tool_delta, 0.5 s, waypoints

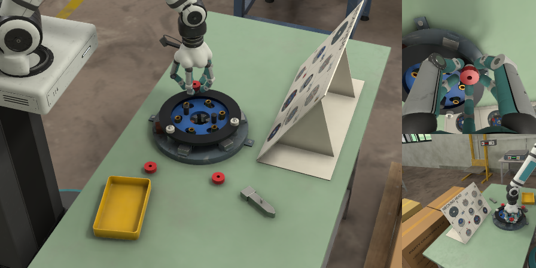R -44 1218 1521, 0 100 0, 100 0 8, 39, tips 0 -28 146, 27 -8 146, 16 22 146, -16 23 146, -26 -9 146. Base. Camera 2108, -1 68 73, 100 2 0

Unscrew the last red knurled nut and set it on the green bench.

R500500500500500620501t500500500i499499500m500500500r500500500l500501500 B500500500
